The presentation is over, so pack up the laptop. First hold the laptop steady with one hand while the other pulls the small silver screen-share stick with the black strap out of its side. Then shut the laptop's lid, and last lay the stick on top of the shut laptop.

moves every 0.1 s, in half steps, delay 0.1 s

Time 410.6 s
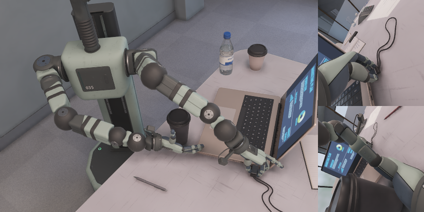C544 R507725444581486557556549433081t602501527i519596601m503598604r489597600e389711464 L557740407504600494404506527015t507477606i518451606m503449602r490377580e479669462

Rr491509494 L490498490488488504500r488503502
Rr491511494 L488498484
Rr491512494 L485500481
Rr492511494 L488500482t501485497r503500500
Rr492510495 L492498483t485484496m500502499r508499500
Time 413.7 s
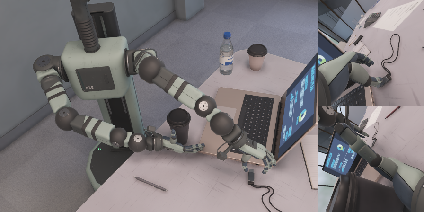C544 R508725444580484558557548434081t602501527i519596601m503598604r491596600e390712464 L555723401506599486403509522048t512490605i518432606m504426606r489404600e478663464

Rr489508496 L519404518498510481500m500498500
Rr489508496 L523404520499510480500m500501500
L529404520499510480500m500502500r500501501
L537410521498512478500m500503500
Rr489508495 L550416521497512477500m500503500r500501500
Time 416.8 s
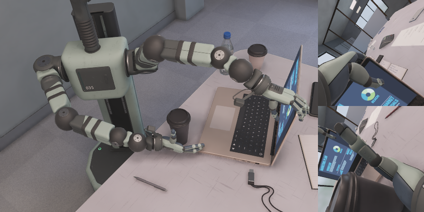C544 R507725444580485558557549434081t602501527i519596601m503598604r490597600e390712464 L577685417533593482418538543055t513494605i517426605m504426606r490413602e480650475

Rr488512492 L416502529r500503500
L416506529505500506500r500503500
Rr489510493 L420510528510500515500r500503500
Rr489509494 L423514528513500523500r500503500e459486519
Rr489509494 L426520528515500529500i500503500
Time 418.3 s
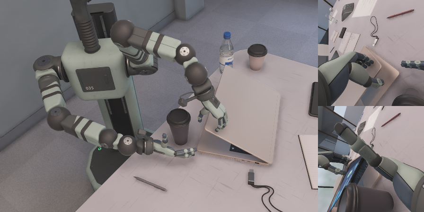C544 R499719435581485557555551434081t602501527i519596601m503598604r483605595e383707461 L522710438474595514416470545054t513494605i518429606m504426606r490426602e458639485

R432462469 L489548506509500518500i499498500
R435462473r501498501 L491544505506500511500
R445466479 L489540506502500506500i500498499
R460476485 L491534505i500498499
R477486493 L492532503
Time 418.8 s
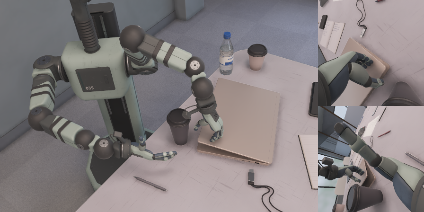C544 R482709426581486557555551434081t602501527i519596601m503598604r489598599e369701457 L518723439460589521421455542055t513494605i517428606m504426606r490426602e465642481

R489494499 L494534502
L496530501m500501500
L497528502
L497520502500500500500
L495512504m500499500
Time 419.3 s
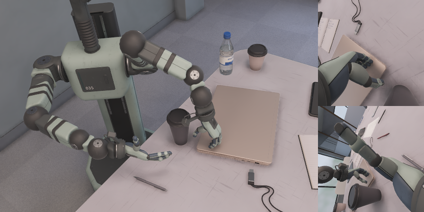C544 R479708425581486557555551434081t602501527i519596601m503598604r489598599e366700457 L517732439460589521421455542054t513494605i517428605m504428605r490426602e464645477

hold
Li501497501m500498500
Li501496501m500497500
hold
Li501495501
R500500500 Li501494501m499497501
R502500499
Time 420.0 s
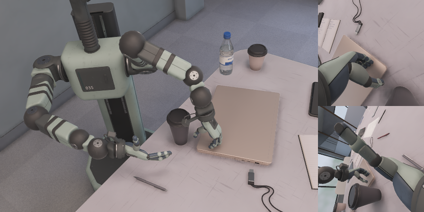C544 R479708425581486557555551434081t602501527i519596601m503598604r489598599e367700457 L517732439461590520420457542053t513494605i518430605m504428605r490426602e464645477

Li501493500
hold
Li501492499
L495510504i500496500m500501500r500502500
L497494502t500496500i500502500m500505500r500505500
R498498501 L504476499i500503500r500505500
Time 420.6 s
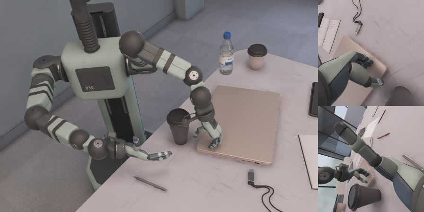C544 R479708425581486557555551434081t602501527i519596601m503598604r489598599e367700457 L517732439461590520421456542053t513494605i518429606m503428605r490427602e464645477

L523450484499496496500
L538436470494492487500t500498500i500500499
L547454453493488478500t500489499i500505499m500504499
L554482437489486470500t499499500i500501500m500501500
L557500430488484469500t499501500
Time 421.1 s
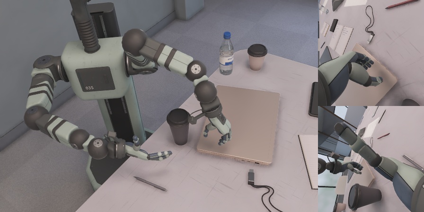C544 R479707425581486557555551434081t602501527i519596601m503598604r489598599e367700457 L527721430471595515413467538039t513486605i517434605m503434605r490431602e466644478

L558502431488482469500m500498500
L557502434488482469500i500499500m500499500
L556502435488484469500
L550510440489488473500
L545520447492492481500
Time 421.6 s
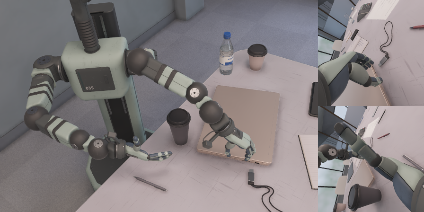C544 R479708425581486557555551434081t602501527i519596601m503598604r489598599e367700457 L544723411498600502403498526044t512489605i517432605m503432605r490431602e469656468

L536522461494494489500
L524520476
L511510488
hold
R497498502
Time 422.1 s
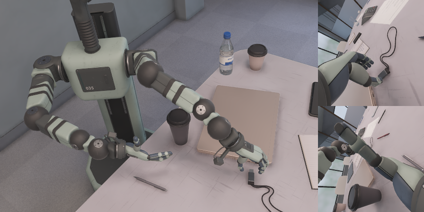C544 R479708425581486557555551434081t602501527i519596601m503598604r489598599e367700457 L552728402505600499403505522044t512489605i518432605m503432605r490431602e476666463

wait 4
L498498504
hold
hold
L498516501501500502500t500498500i500501500m500501500r500501500
L498536501501500504500t500495500i500505500m500505500r500505500
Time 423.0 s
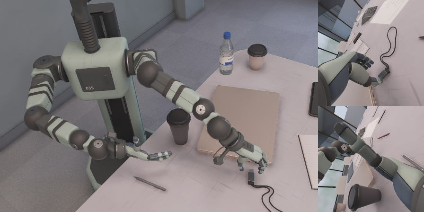C544 R479708425581486557555551434081t602501527i519596601m503598604r489598599e367700457 L552728402505600499403505522044t512489605i518432605m503432605r490431602e476666463

L501548502502500506500t500491500i500508500m500508500r500508500
L501546502502500506500t500489500i500510500m500510500r500510500
L500534503t500489500i500511500m500511500r500511500
L497522502t500489500i500511500m500511500r500511500
L497510502t501493498i500504499m500502499r500506500
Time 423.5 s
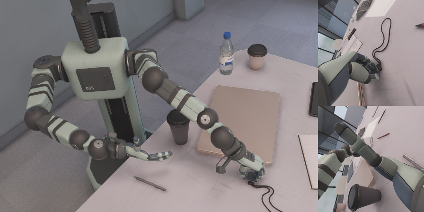C544 R479708424581486557555551434081t602501527i519596601m503598604r489598599e367700457 L553739402500600500402500522019t512476605i518445605m503445605r490444602e479671461

L494506502
Lt501495497
Lt500493498i500506499m500504500r500503500
L497506502r500505500
Lt500495499i500505499
Lt501494499
Lm500502499r500503500
Li500503499
L494510502
Lt500493498
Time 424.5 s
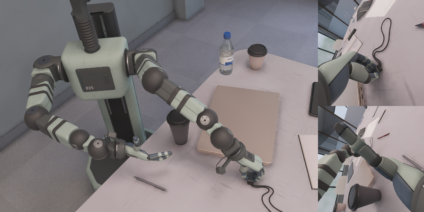C544 R479708425581486557555551434081t602501527i519596601m503598604r489598599e367700457 L553740402501600500402501522015t513475604i518447605m503447605r489449603e479672461

hold
L495512504r500503499
hold
L494508502
L495494504
L494474505e500492503
L495448507e498484507
L496432514i500502500
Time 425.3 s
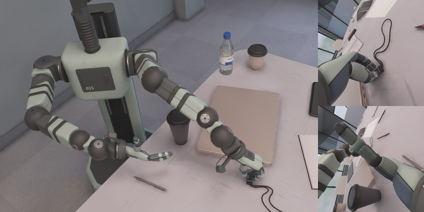C544 R479708424581486557555551434081t602501527i519596601m503598604r489598599e367700457 L552736402500600500403500522008t513469603i518449604m503448604r489452602e479671461

L500434536t501497500i500502500
L503446559500502500500t500504502i500499501m500501501r500499500
L502468580500504500500m500499501
L503488594500506500500t500498500i500502500m500501500
L504498602t500500501i500502500m500502500
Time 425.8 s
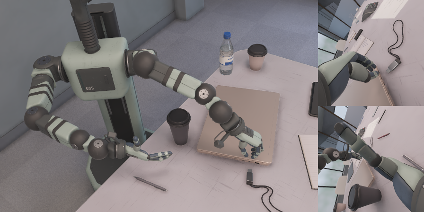C544 R479708425581486557555551434081t602501527i519596601m503598604r489598599e367700457 L553723417500600500403500524009t513471604i518450605m503449605r489451602e473659466

L503498574500502500500t500497499e485484510
L499498531t500501500
L499500506t500501500
hold
hold
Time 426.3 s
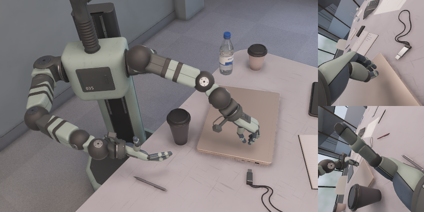C544 R479708424581486557555551434081t602501527i519596601m503598604r489598599e367700457 L554723429500600500403500526005t513469604i518452605m503451605r489451602e469654469

hold
L497498490t500505500i500496500m500496500r500496500
L494502474500498500500t500508500i500492500m500493500r500492500
L494506457t500510500i500489500m500490500r500491500
L492506442500496500500t500511500i500489500m500489500r500490500
